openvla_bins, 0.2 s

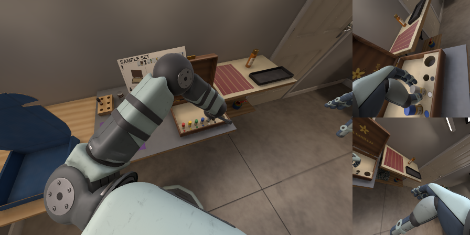R 418 1 322, 0 58 81, 41 -74 53, 81, tips 13 -10 103, 18 89 104, 3 90 105, -11 90 102. L 190 -1 703, 0 58 82, -29 78 -55, 22, tips 12 -21 104, 20 -54 105, 5 -56 105, -9 -36 48. Base. Head 24 55. Camera 649, 0 -57 -82

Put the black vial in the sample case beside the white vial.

128 128 128 128 128 128 255 128 128 128 128 128 128 128 128 128 128 128 128 128 128 128 128 128 128 92 128 126 128 128 128 128 128 128 128 128 128 128 128 128 128 128 128
